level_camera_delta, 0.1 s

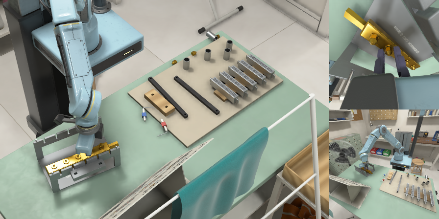R -185 1319 1000, 0 100 0, -11 0 -99, 20. Camera 1369, 2 75 66, 100 -3 0

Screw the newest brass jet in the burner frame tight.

R495500500500443500500
